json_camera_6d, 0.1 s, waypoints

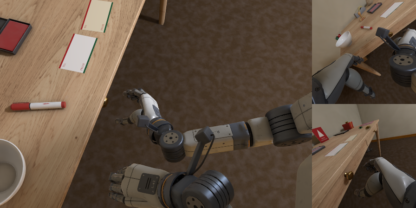R -96 10 763, -80 4 60, 26 -88 40, 73, tips 15 3 125, 21 90 126, 4 91 125, -12 92 122, -27 89 109. L -28 177 574, -5 42 91, 96 26 -7, 96, tips 15 12 123, 21 -106 124, 4 -106 125, -13 -107 122, -28 -104 102. Camera 738, 5 -41 -91
{"right": {"position": [-0.096, 0.010, 0.763], "rotation": [-0.547, -0.472, -0.691, 0.257, -0.880, 0.399], "gripper": 0.073, "thumb": [0.015, 0.003, 0.125], "index": [0.021, 0.090, 0.126], "middle": [0.004, 0.091, 0.125], "ring": [-0.012, 0.092, 0.122], "little": [-0.027, 0.089, 0.109]}, "left": {"position": [-0.028, 0.177, 0.574], "rotation": [0.270, -0.871, 0.411, 0.962, 0.264, -0.072], "gripper": 0.096, "thumb": [0.015, 0.012, 0.123], "index": [0.021, -0.106, 0.124], "middle": [0.004, -0.106, 0.125], "ring": [-0.013, -0.107, 0.122], "little": [-0.028, -0.104, 0.102]}}

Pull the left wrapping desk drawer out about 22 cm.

{"right": {"position": [-0.096, 0.010, 0.764], "rotation": [-0.542, -0.478, -0.691, 0.260, -0.877, 0.403], "gripper": 0.073, "thumb": [0.015, 0.003, 0.125], "index": [0.021, 0.091, 0.126], "middle": [0.004, 0.091, 0.125], "ring": [-0.013, 0.091, 0.122], "little": [-0.028, 0.092, 0.108]}, "left": {"position": [-0.028, 0.177, 0.574], "rotation": [0.270, -0.871, 0.411, 0.962, 0.264, -0.072], "gripper": 0.096, "thumb": [0.015, 0.012, 0.123], "index": [0.021, -0.106, 0.124], "middle": [0.004, -0.106, 0.125], "ring": [-0.013, -0.107, 0.122], "little": [-0.028, -0.104, 0.102]}}
